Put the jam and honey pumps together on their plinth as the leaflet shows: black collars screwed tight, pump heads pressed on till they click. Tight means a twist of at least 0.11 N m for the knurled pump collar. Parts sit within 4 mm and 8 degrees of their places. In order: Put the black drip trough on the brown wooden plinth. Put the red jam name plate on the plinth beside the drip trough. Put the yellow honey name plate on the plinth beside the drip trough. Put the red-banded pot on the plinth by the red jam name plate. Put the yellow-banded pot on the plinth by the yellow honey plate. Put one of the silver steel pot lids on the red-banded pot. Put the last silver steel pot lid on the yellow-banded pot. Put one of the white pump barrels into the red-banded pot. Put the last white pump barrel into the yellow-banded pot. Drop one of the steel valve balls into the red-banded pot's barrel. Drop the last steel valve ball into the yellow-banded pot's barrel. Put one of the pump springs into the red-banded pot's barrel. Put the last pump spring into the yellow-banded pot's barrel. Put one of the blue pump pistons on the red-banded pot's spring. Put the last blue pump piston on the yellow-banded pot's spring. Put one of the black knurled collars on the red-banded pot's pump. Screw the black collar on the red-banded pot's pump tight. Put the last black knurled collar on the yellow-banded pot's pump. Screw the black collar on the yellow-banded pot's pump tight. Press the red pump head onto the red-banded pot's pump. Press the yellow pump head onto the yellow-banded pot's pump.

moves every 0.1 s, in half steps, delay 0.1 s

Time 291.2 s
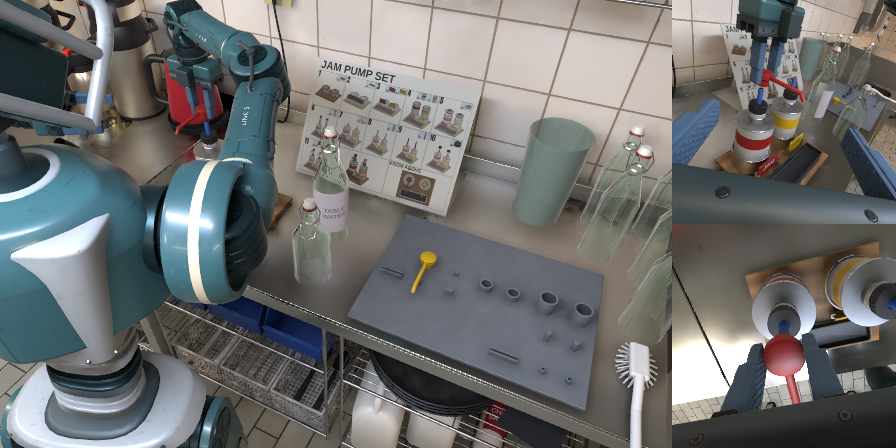C543 R419645504501600502591500458032e466592444 L376635487598512515515499401110e282616417

hold
R500508500500498500500
R500516500
R500518500
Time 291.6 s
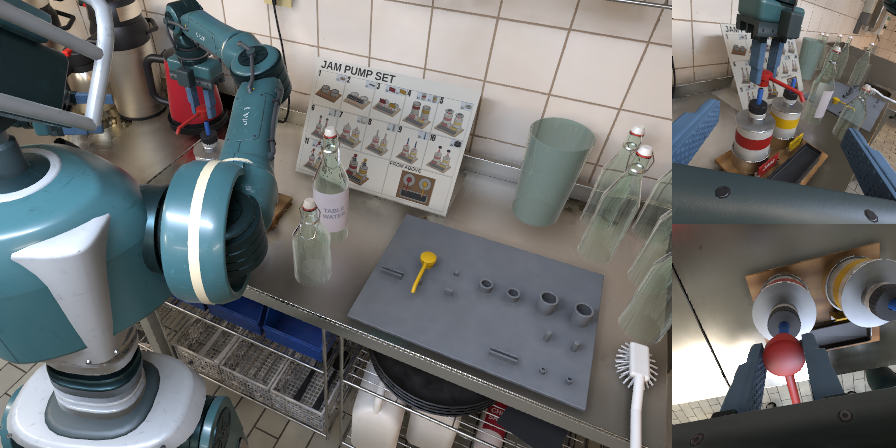C543 R419646504501600502591500459032e466593444 L376635487598512515515499401110e282616417

R500514500
R500508500
hold
hold
